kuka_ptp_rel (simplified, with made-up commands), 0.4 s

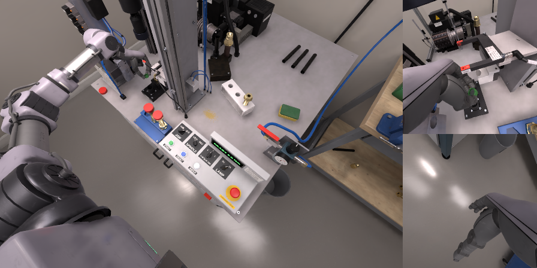R joints -29 11 63 0 -40 0, 7 -413 589, -67 -19 -72, 73 -5 -68, 96, tips 15 -12 123, 26 106 124, 5 106 125, -16 106 122, -40 102 103. L joints 4 67 82 85 -62 1, 462 591 1016, -10 -35 -93, -99 -9 14, 14, tips 15 -29 124, 22 -60 125, 5 -58 125, -12 -43 56, -28 -40 51. Torso joints 547. Base. Head 40 68. Camera 204 36 1635, 29 24 -93, 64 -77 0

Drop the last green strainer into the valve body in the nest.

L: PTP_REL {A1 10.56, A2 -6.96, A3 -11.48, A4 2.70, A5 -2.25, A6 -29.59}
L: GRIP(0.5)
